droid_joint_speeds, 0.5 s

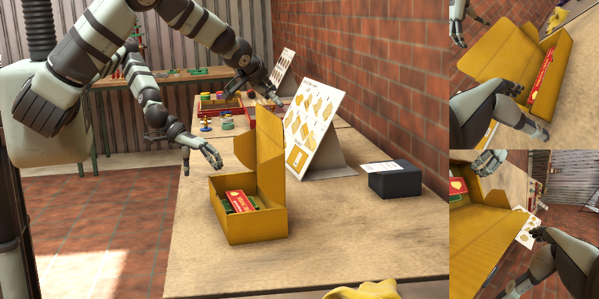R joints 141 9 30 98 -6 -4 -92, 594 6 298, 67 0 -75, 2 100 2, 81, tips 12 -26 94, 18 105 94, 4 106 95, -11 105 92. L joints 119 59 25 139 -3 35 -84, 408 151 102, 19 -15 -97, -81 53 -24, 81, tips 13 11 103, 18 -89 104, 3 -90 105, -11 -90 102. Torso joints 743. Base. Camera 262 -1328 537, 14 96 -25, 98 -16 -7

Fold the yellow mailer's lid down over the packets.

[-0.01, 0.00, 0.00, -0.02, 0.00, -0.01, 0.00, 0.00, 0.000, 0.000, 0.000, 0.000, 0.000, 0.000, 0.000, 0.000, 0.000, 0.000, 0.000, 0.000, 0.07, 0.25, -0.14, -0.64, -0.11, -1.33, -0.57, 0.00, 0.000, 0.000, 0.000, 0.000, 0.000, 0.000, 0.000, 0.000, 0.000, 0.000, 0.000, 0.000, -0.001, 0.000, 0.000, 0.000]
